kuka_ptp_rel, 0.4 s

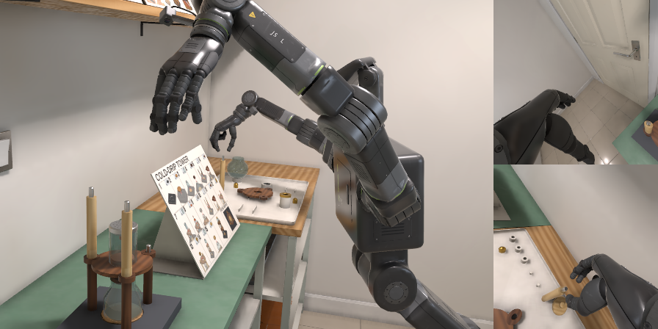R joints 107 84 -75 50 103 -81 -46, 427 -700 183, 3 0 -100, 98 21 3, 30, tips 14 24 124, 24 69 125, 6 70 125, -10 40 66, -21 39 59. L joints 150 40 -110 50 74 -109 54, 519 479 468, 0 0 -100, -47 -88 0, 96, tips 15 12 123, 21 -106 124, 4 -106 125, -13 -107 122, -28 -104 102. Torso joints 201. Base. Camera 456 1309 597, -6 -97 -23, -100 5 6

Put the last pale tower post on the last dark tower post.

R: PTP_REL {A1 -0.58, A2 0.06, A3 -0.18, A4 -0.07, A5 0.51, A6 0.55, A7 -0.28}
R: GRIP(30.4)
